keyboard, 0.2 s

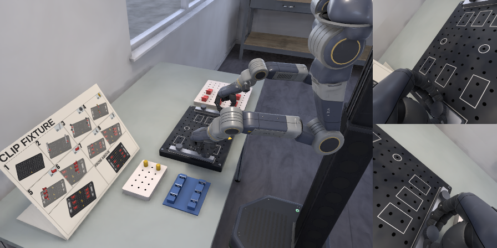R 180 672 1029, 1 100 0, -95 1 32, 18, tips 16 30 124, 25 63 125, 7 63 125, -10 43 56, -22 42 51. L 72 673 747, 0 100 -1, 67 0 -74, 18, tips 16 -29 124, 24 -63 125, 6 -62 124, -10 -43 56, -22 -42 51. Base. Camera 709, 1 59 81, 100 -1 0

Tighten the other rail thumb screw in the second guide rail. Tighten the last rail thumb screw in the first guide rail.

R> a1 e21 x15 L> w1 e21 x15
